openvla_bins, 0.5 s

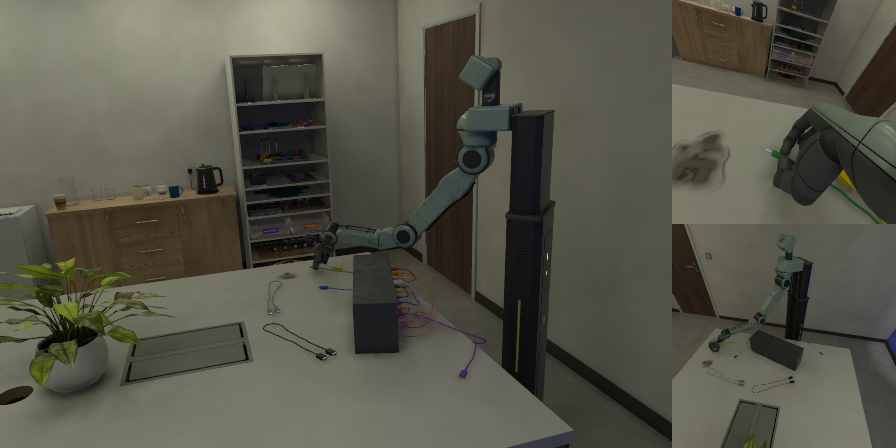R -100 209 2376, -31 92 25, 3 -25 97, 0, tips 22 43 128, 26 64 131, 8 54 76, -13 51 68. Base. Camera 1574, -5 -96 -26

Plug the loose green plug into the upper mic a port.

179 111 96 128 108 123 0 128 130 126 129 126 126 128 128 128 128 128 128 128 128 128
